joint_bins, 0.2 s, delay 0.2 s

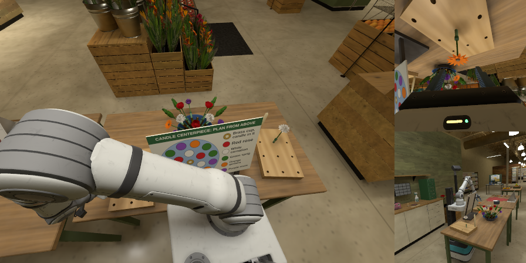R joints -78 40 109 -48 62 148, 297 409 201, 59 -40 -70, 56 83 0, 73. Torso joints 608. Base. Head -14 54. Camera -6 133 830, 57 -14 -81, -24 -97 0

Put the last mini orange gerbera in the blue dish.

129 129 129 127 127 129 170 128 128 128 128 128 128
